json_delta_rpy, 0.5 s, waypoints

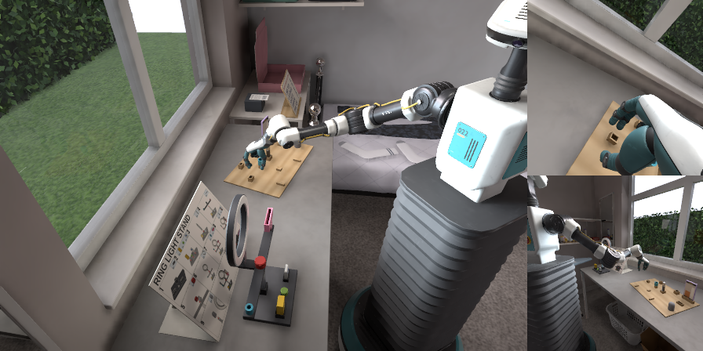R 445 -614 136, 6 9 -99, 70 -71 -2, 41, tips 15 19 124, 23 75 125, 6 75 125, -10 40 66, -21 39 60. Base. Camera 866 454 1002, -31 -72 -63, -90 42 -4

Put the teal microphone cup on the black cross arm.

{"arm": {"position": {"x": -76.6, "y": -131.8, "z": -49.1}, "rotation": {"roll": -4.9, "pitch": 3.0, "yaw": -7.0}, "thumb": {"thumb_x": -0.4, "thumb_y": -0.6, "thumb_z": -0.1}, "index": {"index_x": 0.0, "index_y": -0.1, "index_z": 0.0}, "middle": {"middle_x": 0.0, "middle_y": -0.2, "middle_z": -0.1}, "ring": {"ring_x": 0.0, "ring_y": 0.1, "ring_z": 0.0}, "little": {"little_x": 0.2, "little_y": -0.1, "little_z": 0.0}}}
